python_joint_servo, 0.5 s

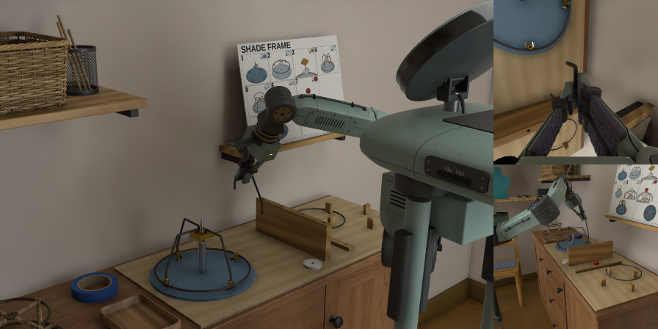R joints 52 110 -62 116 92 -91 152, 714 91 240, 51 6 -86, 85 10 52, 4. Torso joints 590. Camera -608 977 761, 79 -53 -29, -56 -83 1
arm.servo_j([0.902, 1.912, -1.089, 2.019, 1.608, -1.583, 2.654])
arm.gripper.move(0.004)
torso.move(0.590)

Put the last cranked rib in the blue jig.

arm.servo_j([0.657, 1.876, -1.188, 2.096, 1.500, -1.624, 2.921])
arm.gripper.move(0.000)
